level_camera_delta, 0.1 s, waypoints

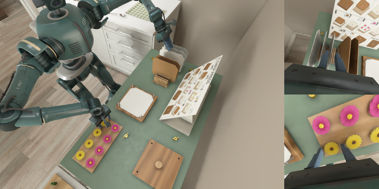R -230 808 306, -1 100 0, -58 0 -81, 59. L 173 630 736, 49 82 -29, -51 0 -86, 22. Base. Camera 1680, -1 85 52, 100 1 0

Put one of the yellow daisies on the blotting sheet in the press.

R500501500500500500484 L500500500500501500501 B500500500
